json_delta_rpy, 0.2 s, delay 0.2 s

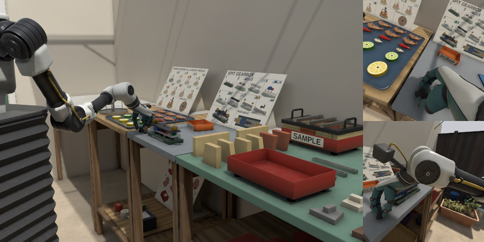R 636 -212 30, 19 25 -95, 80 -60 0, 27, tips 14 27 124, 25 67 125, 6 69 125, -10 42 57, -22 41 51. Base. Camera -785 -1014 386, 90 38 -20, 38 -92 -1

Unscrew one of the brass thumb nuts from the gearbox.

{"arm": {"position": {"x": -8.2, "y": -32.7, "z": 24.2}, "rotation": {"roll": -3.9, "pitch": 4.4, "yaw": -14.9}, "grip": 0.40, "ring": {"ring_x": 0.6, "ring_y": -0.9, "ring_z": 0.8}, "little": {"little_x": 0.2, "little_y": -0.4, "little_z": 1.0}}}
